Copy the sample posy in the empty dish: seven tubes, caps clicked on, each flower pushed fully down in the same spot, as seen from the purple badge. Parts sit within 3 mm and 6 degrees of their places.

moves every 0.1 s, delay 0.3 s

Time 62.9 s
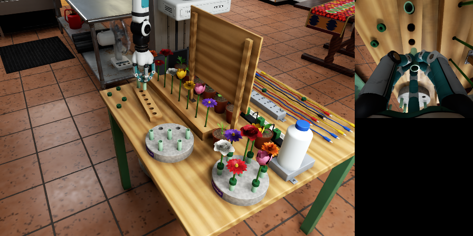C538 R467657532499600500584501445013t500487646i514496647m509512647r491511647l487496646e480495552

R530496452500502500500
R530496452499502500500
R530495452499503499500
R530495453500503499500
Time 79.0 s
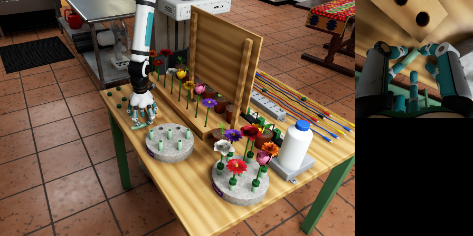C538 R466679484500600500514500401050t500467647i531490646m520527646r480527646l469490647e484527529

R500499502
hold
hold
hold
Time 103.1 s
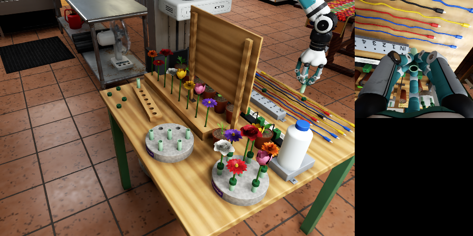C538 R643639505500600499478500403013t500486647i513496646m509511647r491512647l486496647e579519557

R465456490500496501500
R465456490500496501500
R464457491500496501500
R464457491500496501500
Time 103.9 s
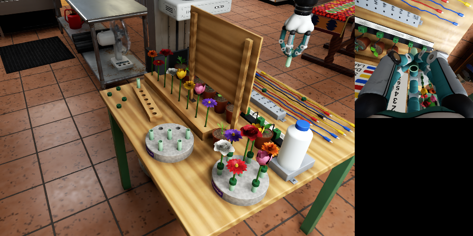C538 R612600496500600500492500400013t500486647i513496646m509511647r491512647l486495647e553488564

R464457491500496501500
R464457490500496501500
R464458490500496501500
R464458490500496500500i490503495m489489492l513504492
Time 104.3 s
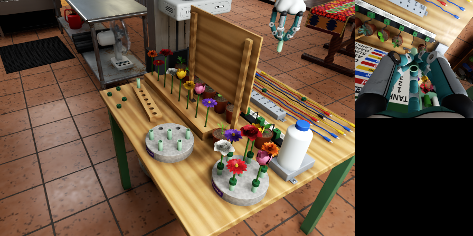C538 R599584493501600500497500400013t500486647i513496646m509511647r491512647l486495647e545481567

R463458490501495500500
R461460489501495501500
R458464488500496501500
R455470487500496500500
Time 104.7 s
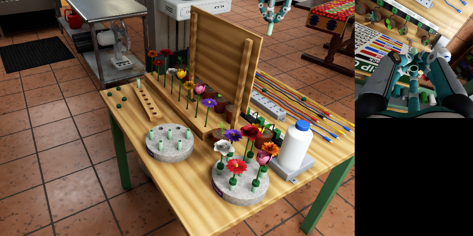C538 R583564488501600500504500400013t500486647i513496646m509512647r491512647l486496646e534475574

R452479486500496500500
R450490485500495501500
R451508486500495501500
R455524488500496500500
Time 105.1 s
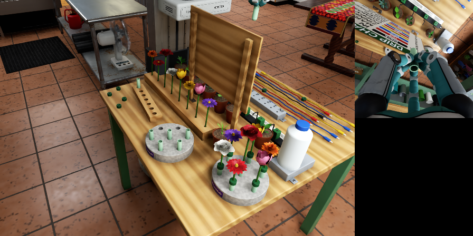C538 R564552482501600500511500401013t500486647i513496646m509512648r491512647l486496646e527472576

R460536490500496500500
R465541493500495501500
R470545495499495501500
R473547496499496500500
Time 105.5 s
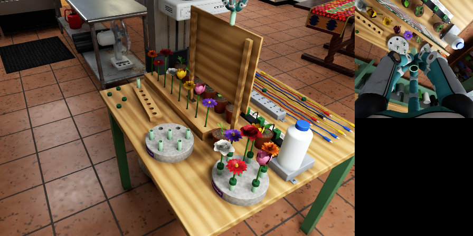C538 R547558477501600500517500401013t500486647i513496646m509512648r491512647l486496646e524473574

R475549497500496500500
R476549496500496500500
R476549497499496500500
R476548497499496500500
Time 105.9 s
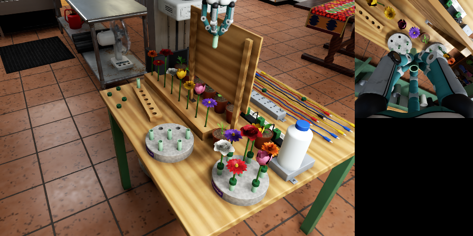C538 R534581475500600501524501403013t500486647i513496646m509512648r491512647l486496646e520476566

R476548498499496501500
R476549497499496501500
R477549497499495500500
R477549498500495500500
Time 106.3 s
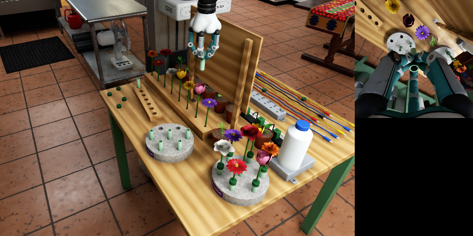C538 R524602473500600500530500405013t500486647i513496646m509512648r491512647l486496646e518482557

R478549498500496500500
R478550497499496500500
R479550497499496500500
R480550498499496500500
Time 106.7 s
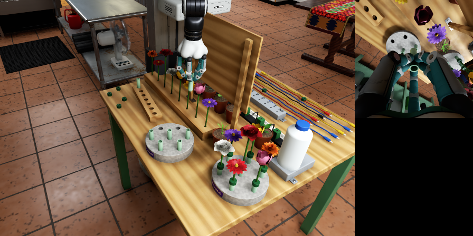C538 R514624471500600501536501407013t500486647i513496646m509512648r491512647l486496646e514491545

R484549499499496500500
R489547500
R494538500500498501500m490488491r510490493
R497526501
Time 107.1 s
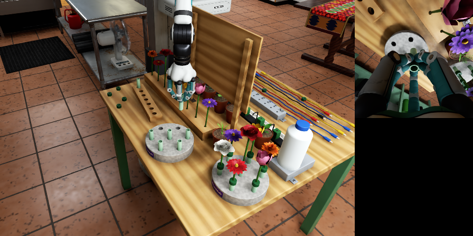C538 R506646470501600500542500409013t500486647i513496646m509512648r491512647l486496646e510504535

R499512501
R500503502499500500500
hold
hold
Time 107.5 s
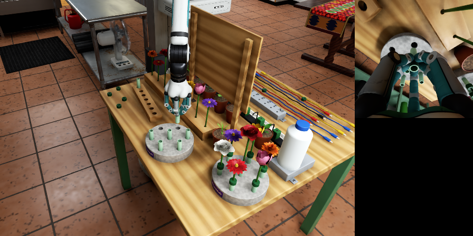C538 R504658470500600501544501410013t500486647i513496646m509511647r491512647l486496646e509513530

hold
hold
R501499501
hold
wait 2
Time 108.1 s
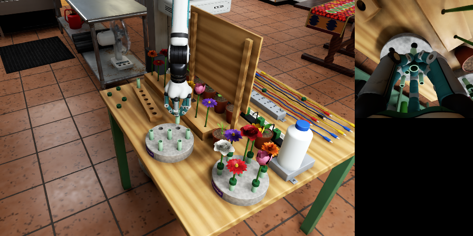C538 R504658470500600500544500410013t500486647i513496646m509511647r492512647l486496646e509513530

R501507501
R501514501
R500517501m489489491r508489492l512502493
R500515501
R500515502
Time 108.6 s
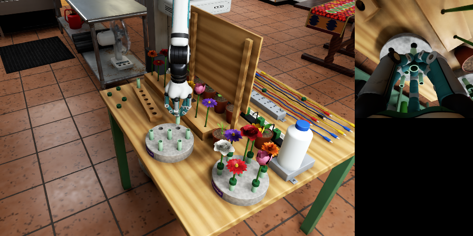C538 R505660470500600500544500410013t500486647i513496646m509511647r492512647l486496646e509515528

R500516501
R499517501
R499515501
R499509502
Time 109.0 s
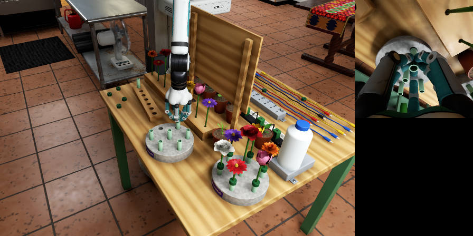C538 R505666470500600500544500410012t500486647i513496646m509511647r491512647l486495646e509519527

R500502501r509491493l513504493
hold
hold
Rt500505497i495502497m495494496r505495497l507502496
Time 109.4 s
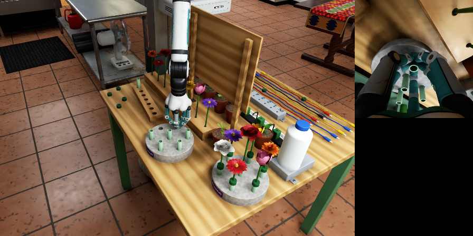C538 R504672470500600500544500410012t500486647i513496646m508511647r491512646l486495646e508524525

Rt500499500i500500501m499500500r500499500l501500500
Ri501500500m500501500r499500500l499500500
Rm500501500r500501500l499500500
Rt500500499i501500499m500501499r500501499l499500499
Rt500499499m501501499r500501499
Rt500495500i505498500m503504500r497504500l495498500
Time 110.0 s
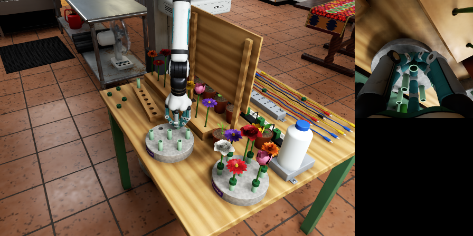C538 R505672470500600500544500410015t500484648i514495647m509512648r490512647l485495647e509524525

Rt500493500i505498500m503505500r497505500l495498500
Rt500496500i504499500m502503500r498504500
Rr500501500l499500500
R500492501t500499500i503499500m501502500r499502500l498499500
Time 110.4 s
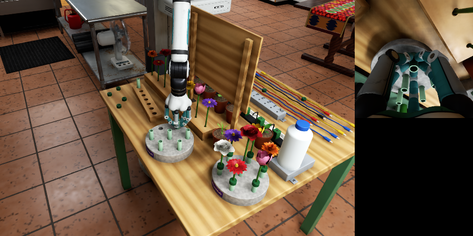C538 R505673470500600500544500410021t500481647i517495646m511515647r488515646l482494646e509524525

R500480501t500498500m502502500
R497470504
R492466511m501501500
R484471523
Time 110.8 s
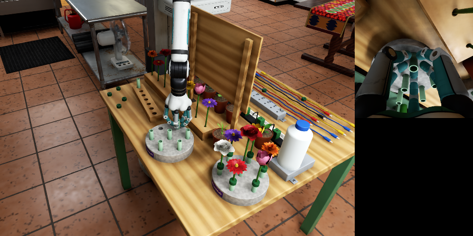C538 R505672470500600500544500410027t500478647i520494646m512517647r487517646l479493646e509523525

R476481535
R470490543
R467494546
R467497547500499500500
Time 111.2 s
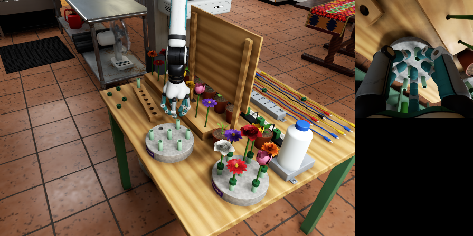C538 R501659475500600500544500410031t500477647i522493646m514519647r486519646l478493646e507511531

R467498548
R468498548
R468498548
R469499549
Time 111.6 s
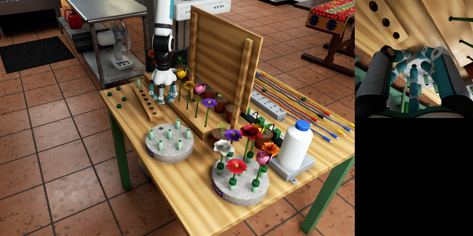C538 R486657496500600499544499410031t500477647i522493646m514519647r486519646l478492646e495501539

R471499550501499500500
R472500550
R473500550
R474501551500500501500
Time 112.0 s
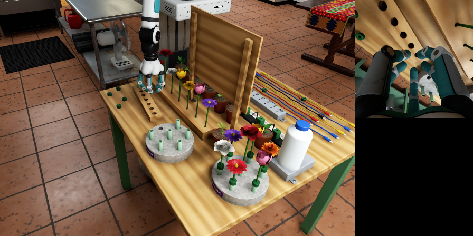C538 R473656516500600499545499411031t500477647i522493646m514519647r486519646l478492646e485497547

R476502553
R478504552
R480508550
R484513540501499500500
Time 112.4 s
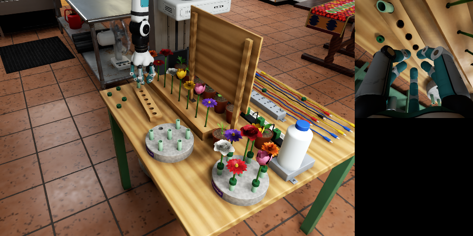C538 R461657538500600500545499411031t500477647i522493646m514519647r486519646l478492646e473495557

R490518524
R496515510
R499507503
hold
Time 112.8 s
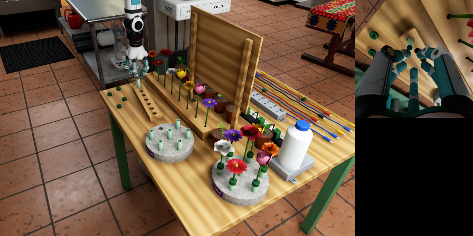C538 R454660555500600500546500411031t500477647i522493646m514519647r486519646l478492646e464496564

hold
hold
hold
R500508500
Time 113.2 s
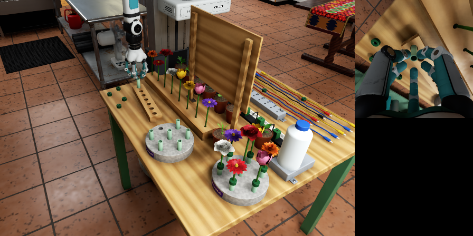C538 R453664558500600500546500411031t500477647i522493646m514519647r486519646l478492646e460500564

R500517500
R501520500
R501517500500500500500
R501510501
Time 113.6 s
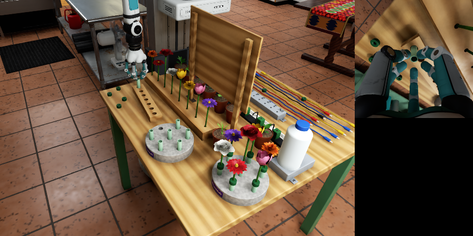C538 R453668558501600500546500411031t500477647i522493646m514519647r486519646l478492646e458504562

hold
hold
R501499500t500502500i499500500m498498500r501499500l501501500
Rt500506500i496501500m496496500r503496500l504502500
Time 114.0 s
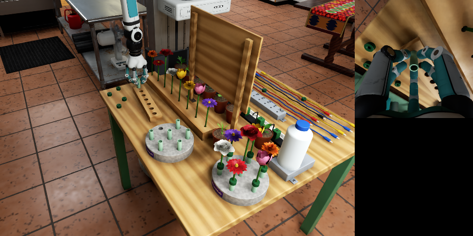C538 R453673558501600500546500411031t500477647i522493646m514519647r486519646l478492646e456508560

hold
Rt500506500i496502500m496495500r503496500l504501500
Rt500506500i495502500m497495500r503496500l505501500
Rt500506500m497495500r503496500
Rt500506499i495501500m496495499r503496500l505502500
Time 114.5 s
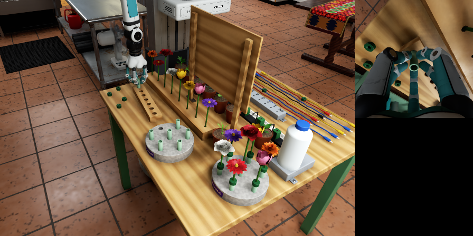C538 R453673558501600500546500411023t500481647i519494647m511516647r488516647l481494646e456508560

Rt500500499i495501500m499499499r500499500l505502500
Ri495502500r500500499l501500500
Rt500506497i496501497m496493496r504494496l504501497
Rt500510496i492503494m493489494r507490494l509503494
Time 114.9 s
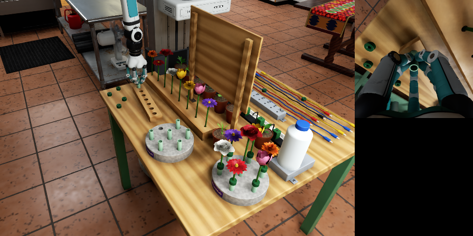C538 R453672558501600500546500411015t500486648i515495647m509513648r490513648l485495647e456508560

Rt500512495i489504492m491486492r509487492l513505492
Rr509488493
hold
hold
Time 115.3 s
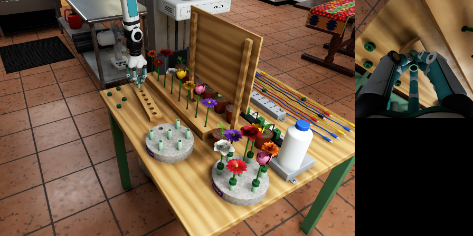C538 R453673558501600500546500411014t500486647i514496647m508512647r491513647l486495647e456508560

hold
hold
R501500500
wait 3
R501489500
R501477499
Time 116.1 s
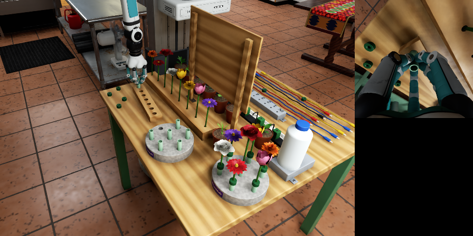C538 R453673558501600500546500411013t500487647i513496646m508512648r491513647l486495646e456508560

R502471496
R505473490
R511478475
R516483461500501500500
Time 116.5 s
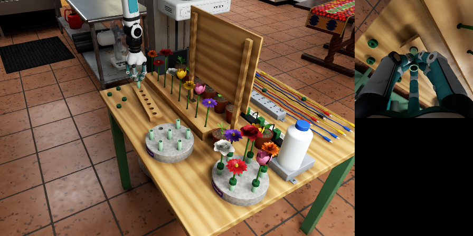C538 R453665557500600500546500411013t500487647i513496646m508512648r491513647l486495646e460501563

R518488453
R519491451
R520494450500501500500
R520495450
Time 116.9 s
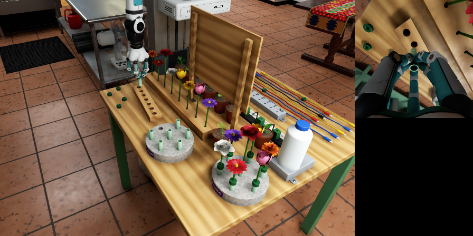C538 R459657543500600501545500411013t500487647i513496646m508512648r491513647l486495646e472495558

R519496451499501499500
R519496451499501499500
R519496451
R519496451
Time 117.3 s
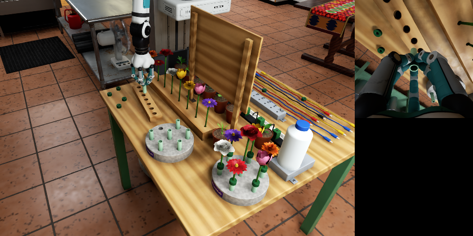C538 R466655524500600501545501411013t500487647i513496646m508512648r491513647l486495646e480496551

R519496452499501500500i489502494m491487491r508488492l511505494
R519496451
R520497451
R519498452500501499500
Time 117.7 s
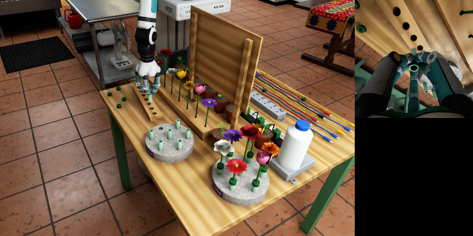C538 R475654500500600501543501410013t500487647i513496646m508512648r491513647l486495646e490500542

R518502454
R517505458499501500500
R512509469
R507511482
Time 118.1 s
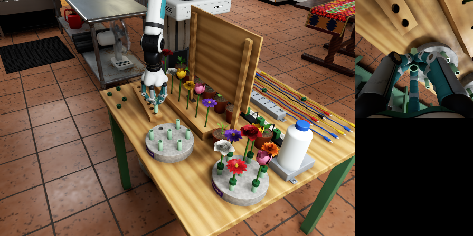C538 R483654479501600501542501409013t500487648i513495646m508512648r491512647l486495647e496508535

R503507493
R501501499
hold
R500499502
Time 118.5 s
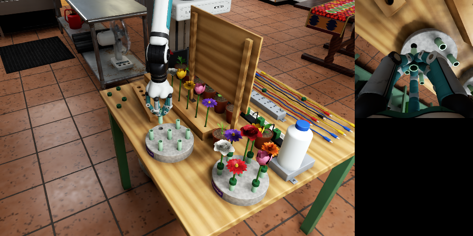C538 R486658469500600501542501409013t500487648i513495646m508512648r491512647l486495647e499515530

hold
hold
Rt500511494i489504494r507488492l511505493
R500499502
hold
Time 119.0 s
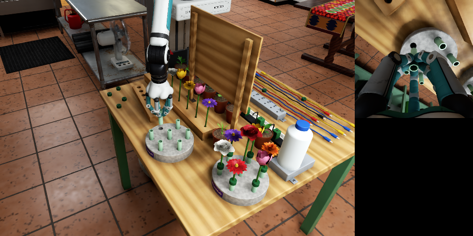C538 R486658469500600500542500409013t500487648i513495646m508512648r491512647l486495647e499515530

hold
hold
R499506501
R499513502
R500516502
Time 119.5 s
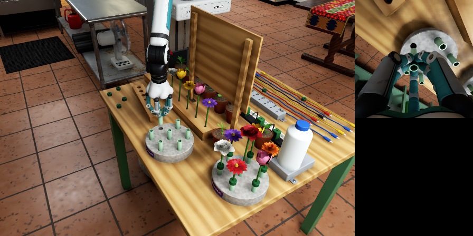C538 R486658469500600500542500409013t500487647i513496646m508512648r491512647l486495646e499515530

R500515501
R500515501
R500516501
R500516501
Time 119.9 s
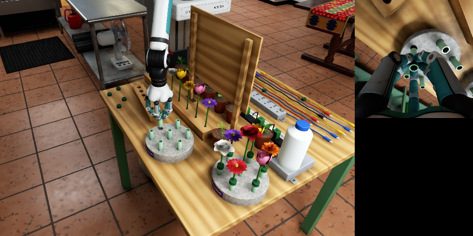C538 R486664469500600500542500409013t500487647i513496646m508512648r491512647l486495646e498519528

R500516501
R500509501
hold
R501501501
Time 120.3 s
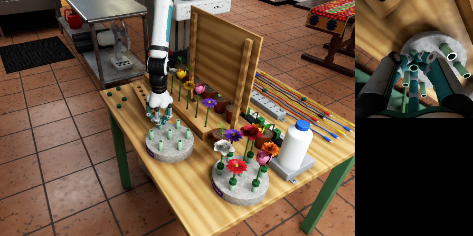C538 R486670469500600501542500409013t500487647i513496646m508512648r491512647l486495646e498524526

hold
Rt500508496i492503495m493491494r506491495l508504495
Rt500503498i497501498m498497498r502497498l503501498
Rt500499500i501500500m501500500r500501500l499500500
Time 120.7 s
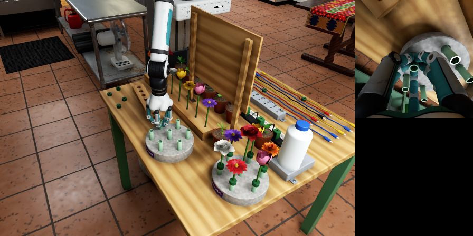C538 R486672469500600500542500409012t500487647i513496646m508512647r491512647l486495646e498526526

Rm501500500
Rt500499500i501500500m500501500r499501500
Rm500501500l499500500
Rt500497500i503499500m502503500r498502500l497499500
Rt500493499i506498500m504505499r497504500l493498500
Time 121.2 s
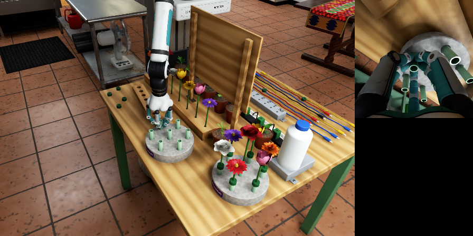C538 R486673469500600500542500409016t500485648i515495647m509513648r490514647l485494647e498526526

Rt500494499i505498500m503504499
Rt500497499i503499500m502502499r499502500l497500500
R500496501
R500486501t500498500i502499500m502502500r499502500l498500500
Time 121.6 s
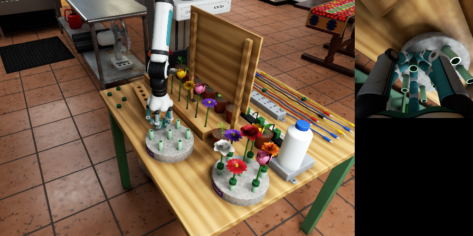C538 R486673469500600500542500409025t500479647i519494646m512517647r488517647l480493646e498526526

R500474501t500498500m501502500l499500500
R501462502t500495500i505498500m503504500r497504500l496498500
R504454503t500495500i505498500m503504500r497504500l495498500
R510448504m503504500
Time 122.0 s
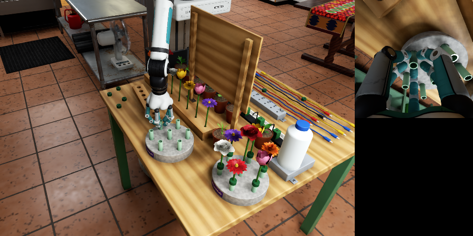C538 R486667469500600500542500409029t500477647i521493646m513518647r487518647l478493646e498521527

R515447506
R520448508l499500500
R524449509i501500500
R525450510
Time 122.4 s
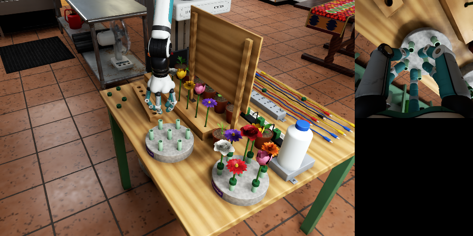C538 R490647470500600500542500409039t500472647i526491646m516522647r484522647l473491646e501506535

R525451510
R525451510
R526451510
R526451510
